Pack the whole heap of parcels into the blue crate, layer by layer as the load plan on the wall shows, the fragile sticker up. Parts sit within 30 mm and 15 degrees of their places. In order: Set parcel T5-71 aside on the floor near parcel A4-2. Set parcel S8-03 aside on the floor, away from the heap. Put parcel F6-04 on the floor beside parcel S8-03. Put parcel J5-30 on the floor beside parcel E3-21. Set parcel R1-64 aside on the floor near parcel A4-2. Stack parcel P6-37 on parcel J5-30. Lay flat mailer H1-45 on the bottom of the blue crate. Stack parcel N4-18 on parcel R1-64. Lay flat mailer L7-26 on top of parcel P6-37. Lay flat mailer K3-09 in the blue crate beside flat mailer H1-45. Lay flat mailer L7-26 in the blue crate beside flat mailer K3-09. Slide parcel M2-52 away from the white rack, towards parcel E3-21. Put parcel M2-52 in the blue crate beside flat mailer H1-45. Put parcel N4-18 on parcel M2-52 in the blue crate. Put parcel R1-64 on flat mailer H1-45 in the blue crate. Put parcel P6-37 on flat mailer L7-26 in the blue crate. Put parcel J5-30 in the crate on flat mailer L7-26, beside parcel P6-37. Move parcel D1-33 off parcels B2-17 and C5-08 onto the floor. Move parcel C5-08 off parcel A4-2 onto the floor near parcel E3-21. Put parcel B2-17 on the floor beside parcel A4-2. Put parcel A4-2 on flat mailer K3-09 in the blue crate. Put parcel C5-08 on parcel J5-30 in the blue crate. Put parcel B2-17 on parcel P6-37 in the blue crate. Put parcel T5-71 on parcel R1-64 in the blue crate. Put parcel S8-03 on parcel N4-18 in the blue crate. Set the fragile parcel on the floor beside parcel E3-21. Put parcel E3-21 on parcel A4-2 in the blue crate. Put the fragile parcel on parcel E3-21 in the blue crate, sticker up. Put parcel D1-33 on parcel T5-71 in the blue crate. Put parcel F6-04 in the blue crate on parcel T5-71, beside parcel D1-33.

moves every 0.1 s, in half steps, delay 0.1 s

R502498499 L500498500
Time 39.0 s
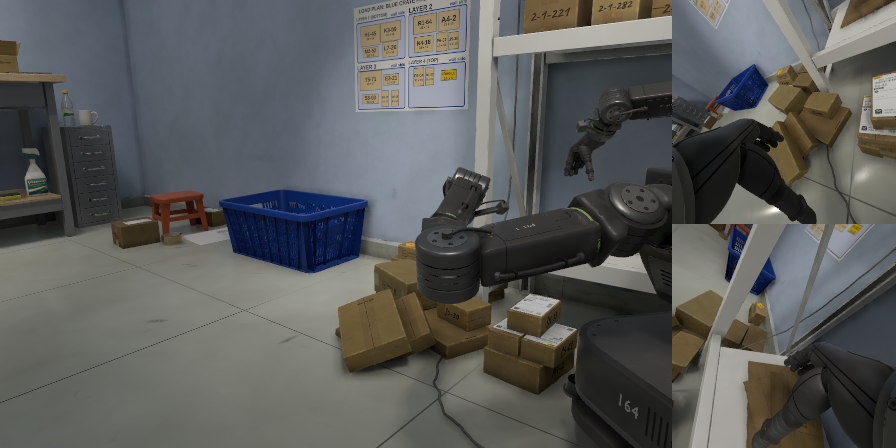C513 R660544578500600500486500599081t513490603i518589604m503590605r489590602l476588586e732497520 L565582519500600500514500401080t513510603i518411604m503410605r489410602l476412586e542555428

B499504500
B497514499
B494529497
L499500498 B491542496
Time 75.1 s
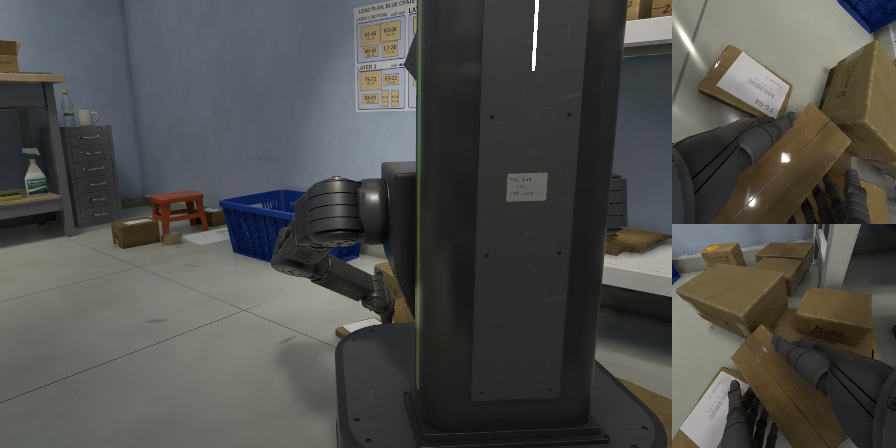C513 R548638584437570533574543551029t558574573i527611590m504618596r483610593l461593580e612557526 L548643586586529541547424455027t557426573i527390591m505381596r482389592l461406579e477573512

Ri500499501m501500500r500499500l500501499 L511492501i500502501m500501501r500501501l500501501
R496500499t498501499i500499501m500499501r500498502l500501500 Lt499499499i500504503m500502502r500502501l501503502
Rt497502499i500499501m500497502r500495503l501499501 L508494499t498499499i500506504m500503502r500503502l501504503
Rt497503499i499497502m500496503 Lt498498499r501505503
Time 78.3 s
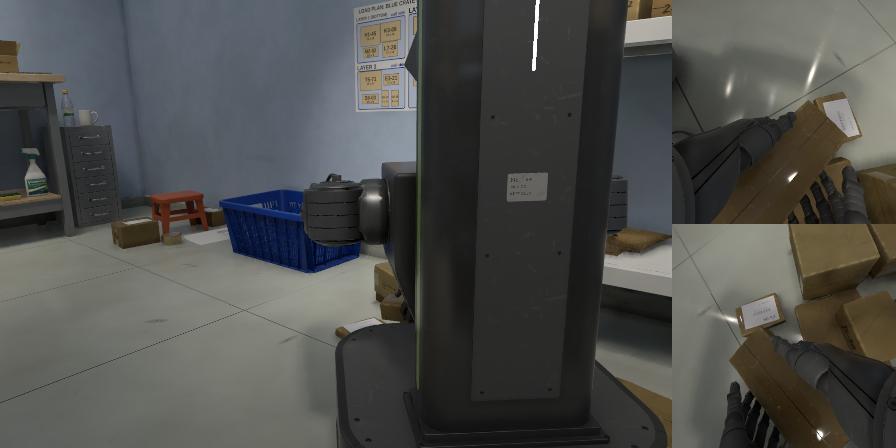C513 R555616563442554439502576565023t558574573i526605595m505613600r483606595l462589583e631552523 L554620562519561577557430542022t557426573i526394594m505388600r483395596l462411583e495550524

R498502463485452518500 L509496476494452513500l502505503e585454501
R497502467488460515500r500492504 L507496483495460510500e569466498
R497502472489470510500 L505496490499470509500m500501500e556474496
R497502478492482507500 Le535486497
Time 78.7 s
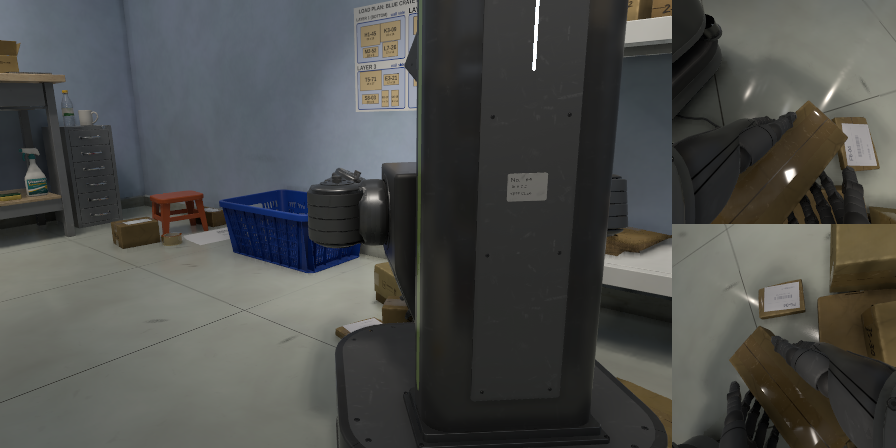C513 R556616559455546424481579559022t558574573i526605595m505613600r483606595l462589583e628556523 L555620557495566575550436559022t557426573i526395594m505388600r483395596l462411583e508543525

hold
R497500486494494502500m500490506
Rr501492505
L499498509i500508505
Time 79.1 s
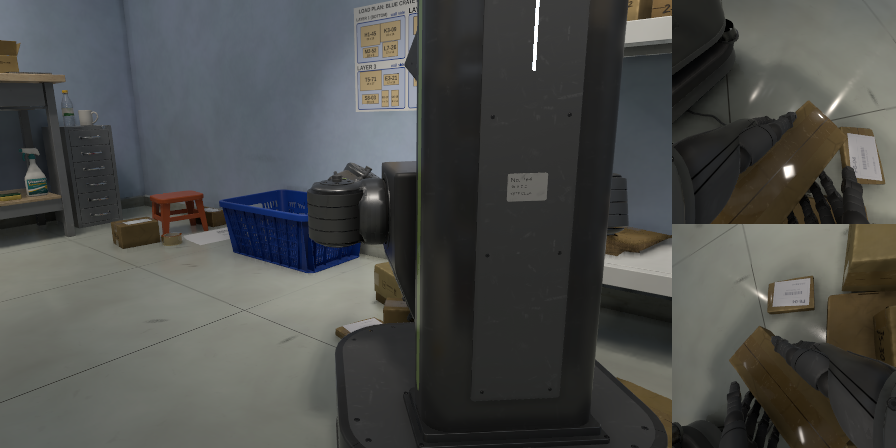C513 R556616557459544420475579556023t558574573i526605595m505613599r483606595l462589583e626557523 L555620555488567574547439563022t557426573i527395594m505388600r483395596l462411583e512541524

Rm500489506 Lm500501501
Li499509505
L499498509 B501504501
B503511504
Lm500501501 B506520506
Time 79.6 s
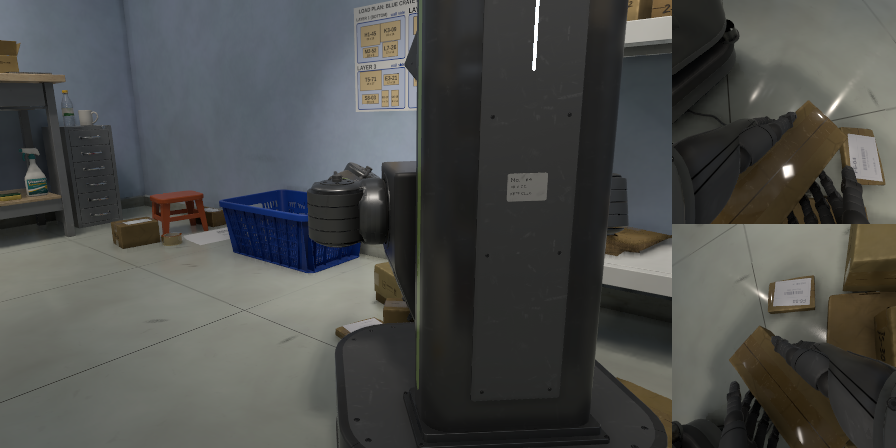C513 R556616557460544420475579556023t558574573i526605595m505613600r483606595l462589583e626557524 L554620555487567574547439563022t557426573i526394594m505388600r483394596l462411583e511541524

Rm500488506 Li500509505 B509529509
Rr501491505 B511537511
Li500510505m500501501l502506503 B513544514
B515550515
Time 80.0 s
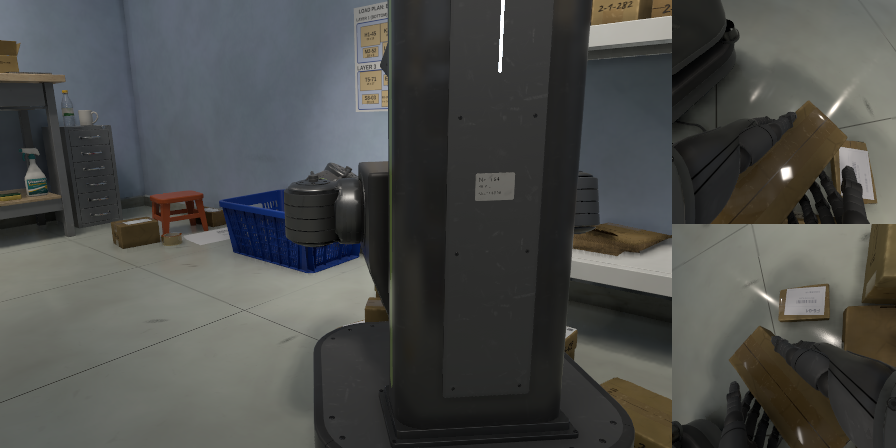C513 R541616560462544419473579555022t558574573i526605595m505612600r483606596l462589583e612557528 L540620558486567573545439565022t557426573i526394594m505388600r483394596l462411583e498541526

Li499510505 B517556517
B518561519
Ll502506504 B519565520
B520567521
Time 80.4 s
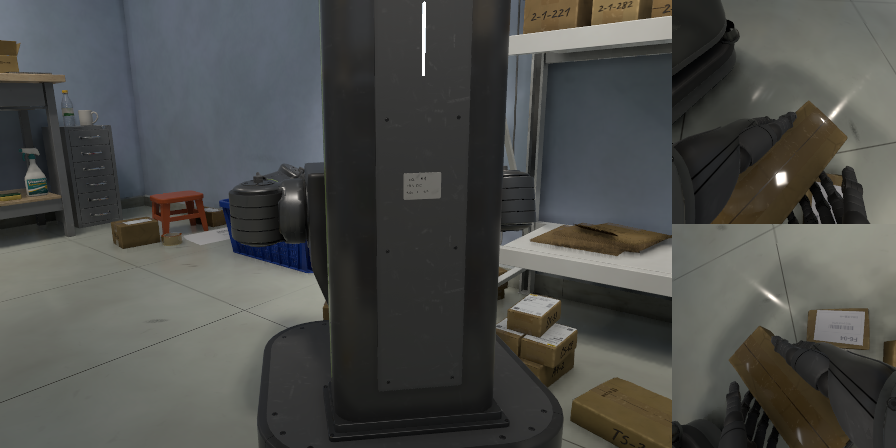C513 R512616565466544417471579554022t558574573i526604595m505612600r483605596l462589583e584557537 L511620563482567572542439567022t557426573i526395594m505388600r483395596l463411583e470541529

B520569521
Lr500502501 B520570522
Ri500497502 Li499510505 B520571522
Rr501491504 B520569522
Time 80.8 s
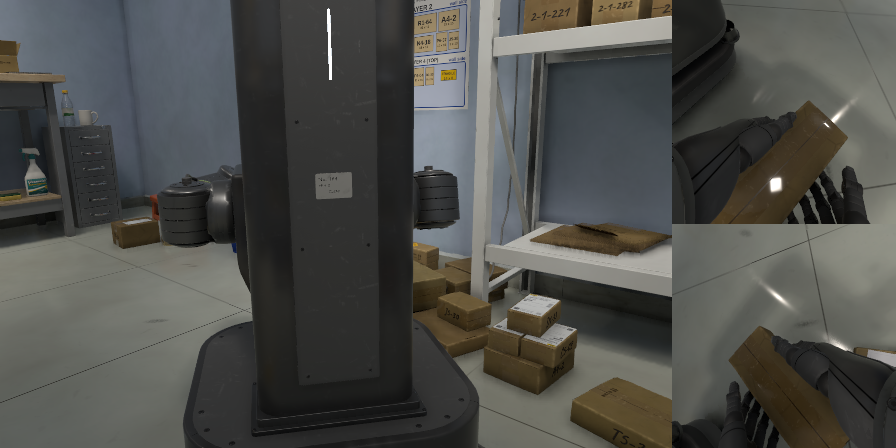C513 R475616570471544415468579552022t558574573i526604595m505612600r483606596l462589583e549557546 L474620567478567571538439569022t557426573i526395594m505388600r483395596l462411583e436541531

B520567520
Lm500501500 B519563519
Rr500492504 B517559518
Rm499488506 Li499510506 B515553517
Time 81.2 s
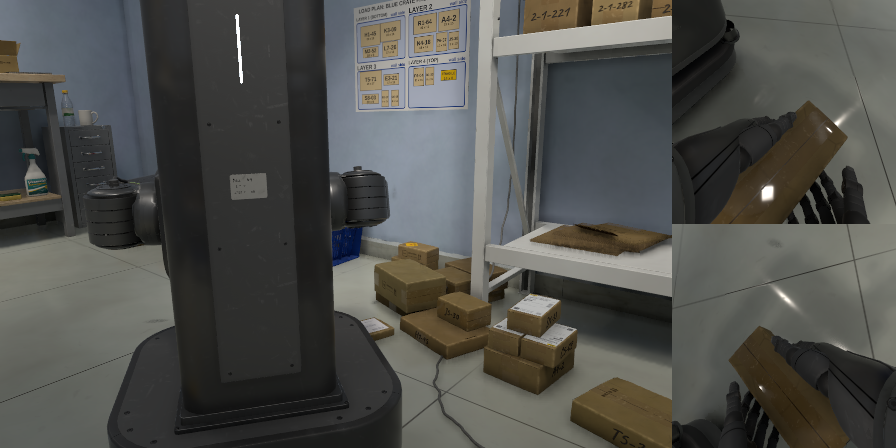C513 R438616572476544413465579550022t558574573i527605595m505612600r483605595l462589583e513557552 L437620569474567570534439571022t557426573i526395594m505388600r483395596l462411583e401541531

Ri499497501 B514547515
Ll502507503 B512541513
B510533510
Rr501492505 Li500511505 B508525508
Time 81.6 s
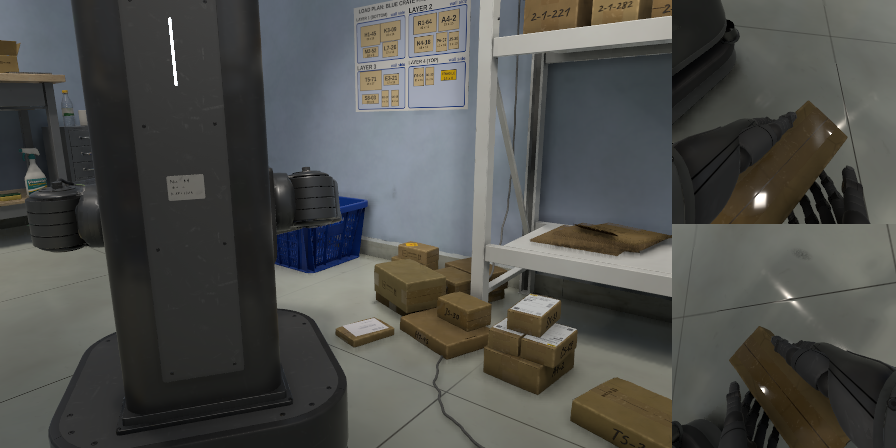C513 R411616571480544412462579548022t558574573i526604595m504612600r483605595l462589583e488557555 L411620569471567568530439573022t557426573i526395595m505388600r483395596l462411583e377541529

Ll502506503 B506517505
Ri499498502
Lm500499500r500501501
Li499510505
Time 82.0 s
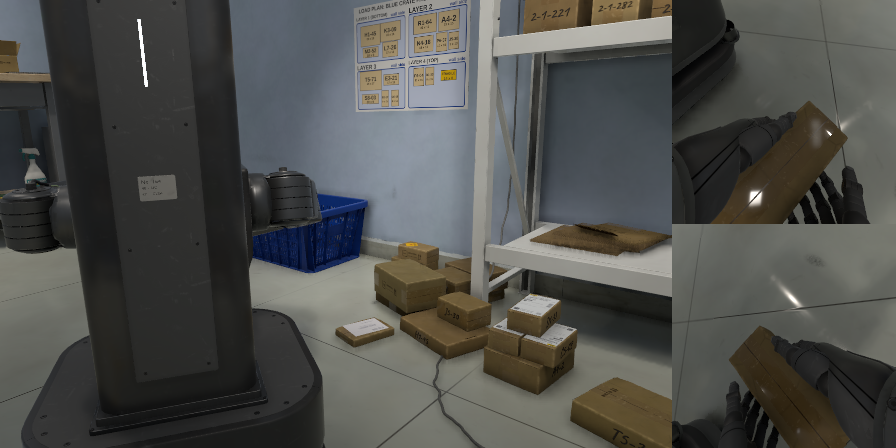C513 R401616571482544412462579548023t558574573i526605594m504613600r483606596l462589583e478557556 L401620569470567568529439573021t557426573i527395595m505388600r483395596l463411583e367541528

Rm500487506 Ll502505503
Ri500497502 Lm500501500
hold
Ri500497502
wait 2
R494502496500506500500 L494502496500506500500
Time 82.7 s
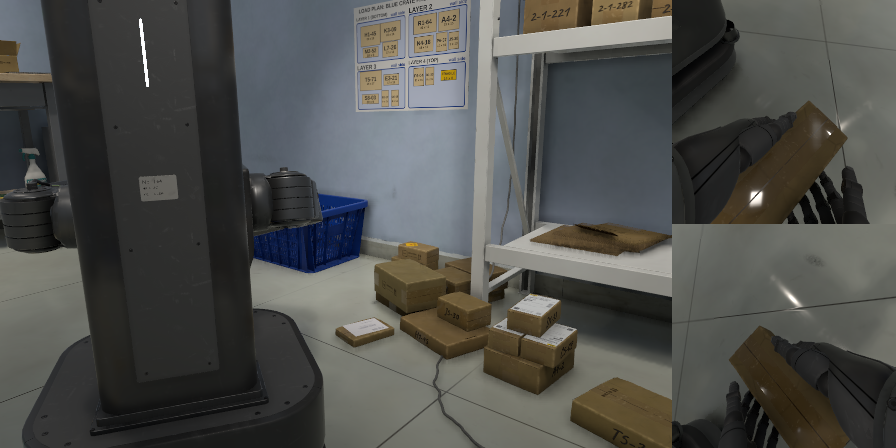C513 R402616571482544412462579548022t558574573i526605595m504612600r483606596l462589583e478557556 L401620569469567568529439573022t557426573i526395594m505388600r483394596l463411583e367541528

R488506489500512500500m500488507 L486506490500512500500
R476512479500524500500 L470512480500524500500
R465518465497534499500 L456518475502536499500r500500499e449482492
R453522455496544501500i500500499m501491504r501495502 L443522469502544499500r500499499l501503502
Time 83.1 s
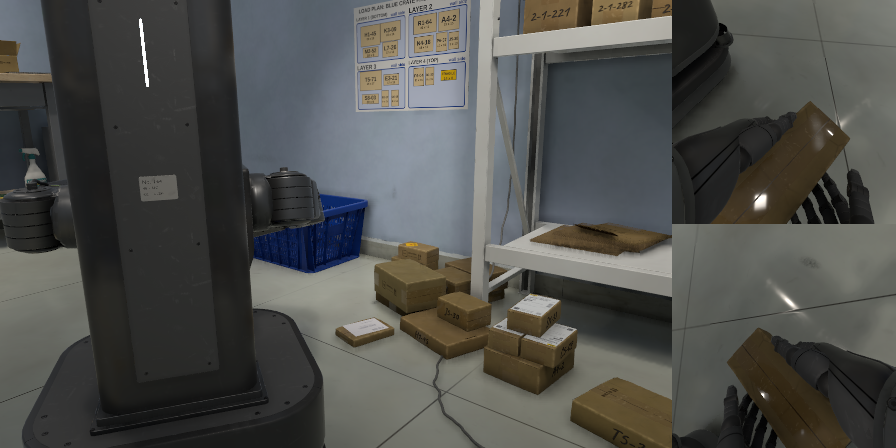C513 R399618570475545415465578552020t558574573i526603596m504609602r483603598l462589583e479557556 L399622567474567569535439572020t557426573i527397596m505388600r483396597l463413584e365540528

R447526448496550501500i500501499m501492504 L437526462502550499500i498507504
R444528445496552501500i500502499r501496501 L434528461502552499500l501502502
R441528444496552501500i500502499m501493503r501497501e502502499 L433528459502554499500i498507504l501502501e417494473
R439528445498554501500e482492504 L433528459502554499500l501501501e411506467
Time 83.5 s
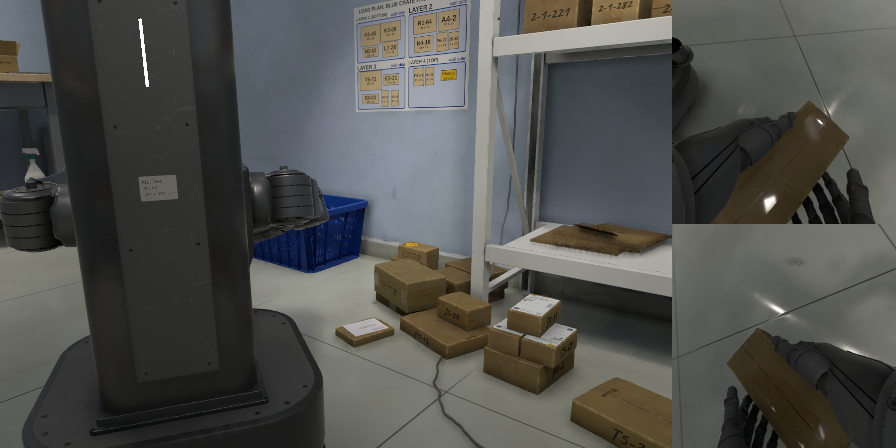C513 R391622564454546424480578559021t558574573i526604595m505610602r483603597l462589583e482557556 L390626561493567574551439560021t557426573i526396595m505388600r483395596l463413584e355537526

R437528443498554501500m500494503r501498502e470482506 L433528459502554499500i499507504
R437526443499554503500e449478506 L433528459502554499500e409508455
R434526442497552503500e438478504 L433530457502554499500i499507504l500501500e401518445
R434526442497552503500m501494503e436494498 L431530458502556499500l499500500e392530429
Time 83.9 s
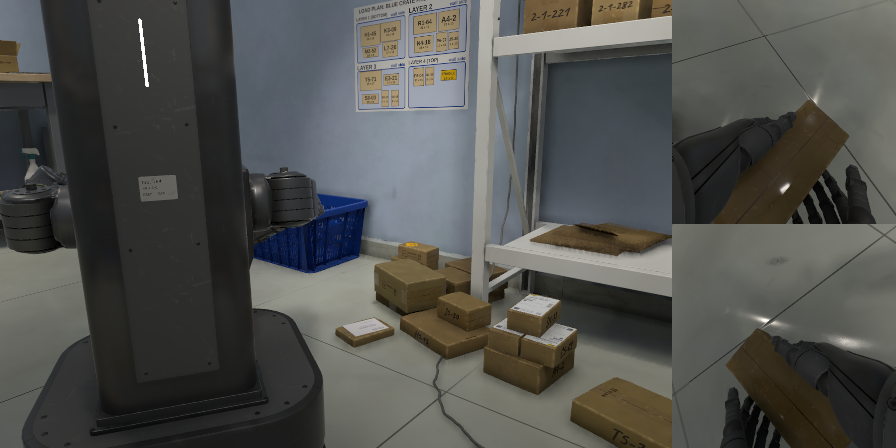C513 R381627558435546440498578563022t558574573i526605595m504611601r483605596l462589583e478555557 L380630555513567573566439544021t557426573i526396595m505388600r483395596l464413585e342538521

R434526442497552503500m501494503r502497502 L431530458500556500500l499500499e387538416
R432526443497552503500m501495503 L433528457499556498500l499500499e387540401
R428526444497554505500 L431528458499554498500i499507504l500500499e394538392
R427526446499554504500r501496502 L432528460502554499500e402536385
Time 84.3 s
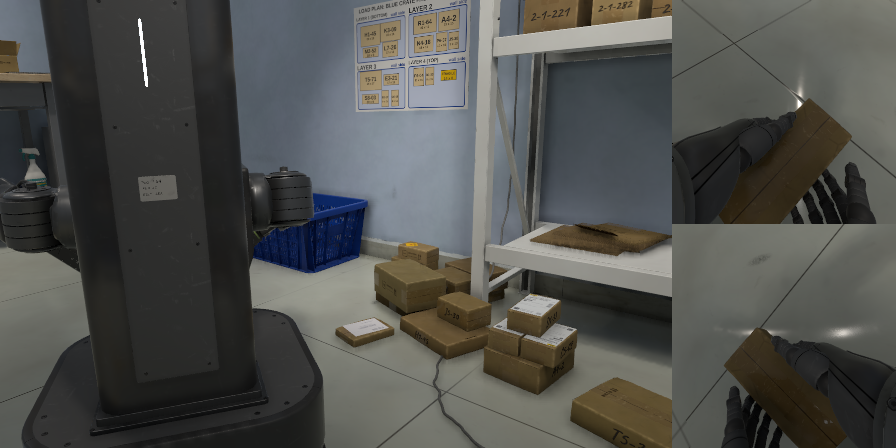C513 R372632550421546459515578560022t558574573i526605595m504612600r484606596l462589583e469556556 L370635548534567566576439523022t557426573i526395595m505388600r483395596l462412583e325542509

R425524447500554506500 L432528460502554499500e414530383
R428522450499552504500 L435526463502554499500e430520391
R432522455499548504500 L438526466502548499500i498509504l500500501e443516399
R446524463499538504500r500495503 L453528474502538499500e461520420
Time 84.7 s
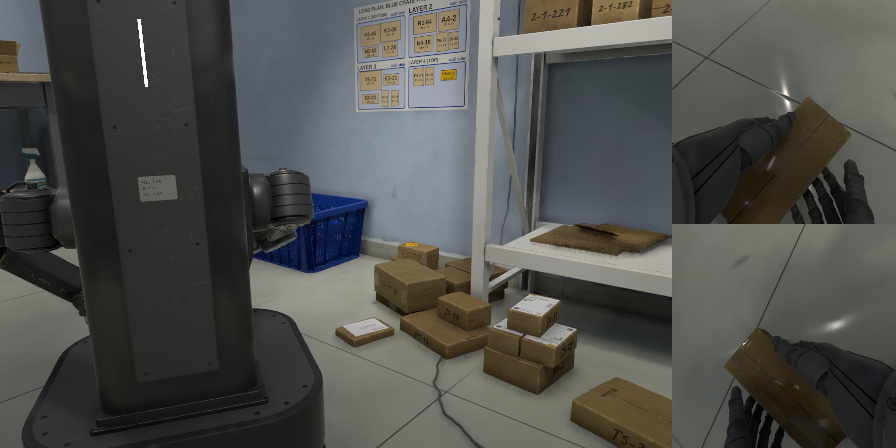C513 R361636544413546483531578554023t558574573i526605595m504613600r484606595l462589583e461569550 L360639542550567554579439502022t557426573i526394594m505388600r483395595l463411582e311547492

R459530474499528504500 L468534481501528497500e476528443
R476534485r500494503 L484538489i499510505e490536465
R484538491m502493504l501499501 L496540495i499511506e499544477
R490536495 L501540497m500501501l500501500e504544486
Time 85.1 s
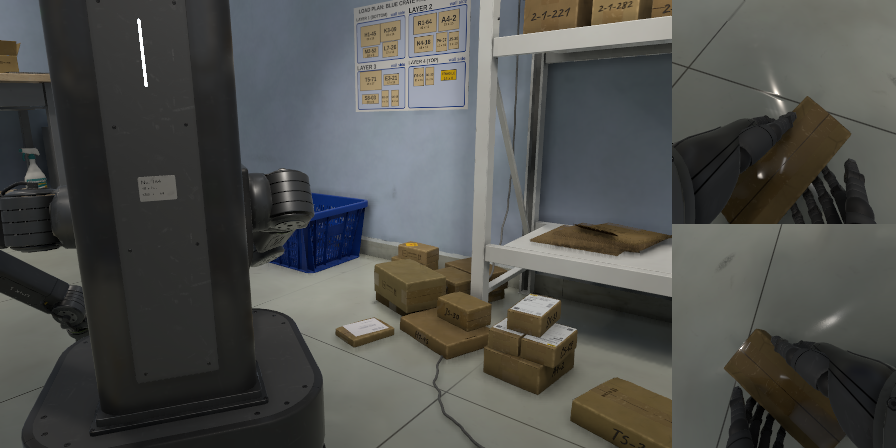C513 R356641541411546496538578549023t558574573i526605595m504613600r483606595l462590582e453576544 L355645539558567547579439491023t557426573i526394593m505388599r483394595l462411583e306550482

R494534496r501494504 L504536499e506540492
R495524497m502492503r501494504 L506526500i498512507e505528496
hold
hold
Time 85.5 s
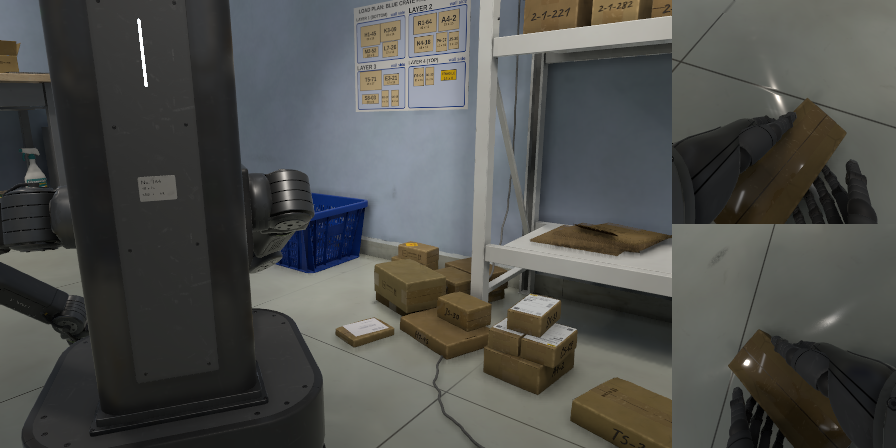C513 R355646541411546496539578549022t558574573i526605595m505611600r483605596l463589583e452579542 L354650539558567547579439490023t557426573i527393593m505387600r483394595l462411583e307556480

Rm501495503 Li498513507
Rl499499500 Li498514507
Rm500496503 Lm500502502
Ri501503498m500500501r499499500l498502498 Li498511506m500498499r500497498l500497498
R495498497m500501500r499500500l499503498 L506498500i498510506m500497498
R497498499m500502499r499501500l499503498 L504498501i498509505m500496497r500496498l499496498e499508492
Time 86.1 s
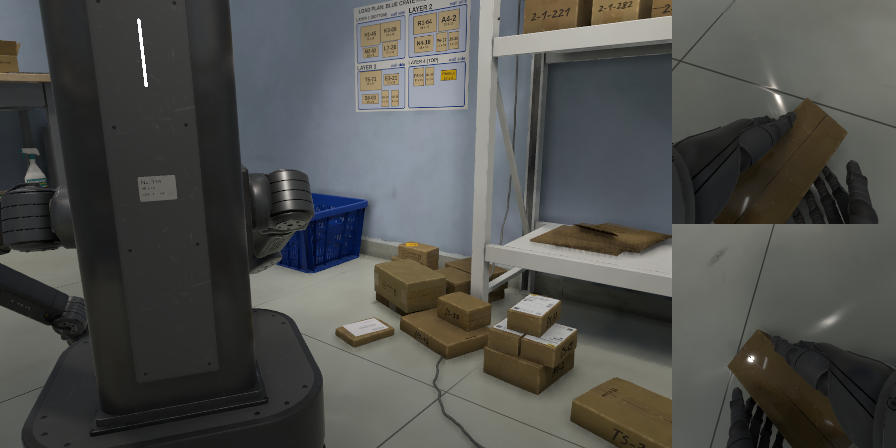C513 R355647541411546496539578549022t558574573i526605594m506611601r484605596l462589582e452580541 L354651539558567547579439491023t557426573i527394593m505387600r483394595l462411582e307557480

R502500499i501504497m499505497r498504498l499504497 L502498499i498506504m500495496r499496497l499497498e497510486
R504500501i500502499m499503498r499502499l500502499 L497498499m500497498r500498499l499499499e497510484
R507498502i500505496m499507494r498505495l499504497 Li499501501m500495496r499496496l499497497e497510484
R507496502m500506495r499505495 L495496497i500498499
